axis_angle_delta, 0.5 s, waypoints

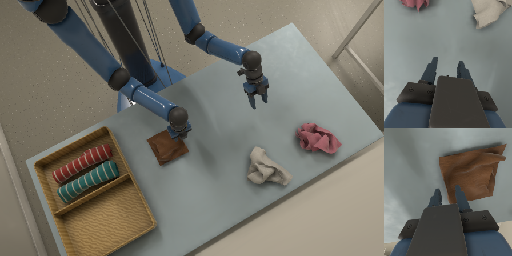R 545 -18 48, 0 -7 -100, -1 -100 7, 36. L 601 357 101, 50 0 -86, -1 -100 0, 50. Base. Camera 932 -107 1318, -29 12 -95, 49 87 -4

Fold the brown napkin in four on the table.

right position: 0.2 -1.7 -2.4; rotation: 0.98 0.00 0.20 3.7; gripper: 3.3
left position: 0.0 0.0 0.0; rotation: 0.81 -0.36 -0.46 0.3
base: 0.0 0.0 0.0
